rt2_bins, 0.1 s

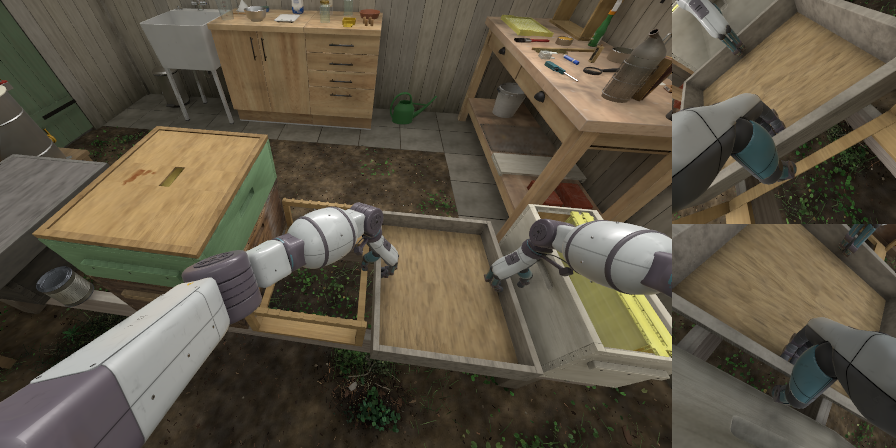R 652 -603 588, -6 -45 -89, 11 88 -45, 44, tips 21 27 153, 30 91 155, 7 92 155. L 713 -138 588, 4 26 -97, 15 95 26, 44, tips 21 -27 153, 30 -91 154, 6 -90 154. Base. Head 0 49. Camera 206 -1 1419, 66 0 -75, 0 -100 0

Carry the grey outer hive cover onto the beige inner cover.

0 128 128 128 128 128 128 193 128 128 128 128 128 128 128 128 127 128 128 128 128 128 128 193 128 128 128 128 128 128 128 128 128 128 128 128 128 128
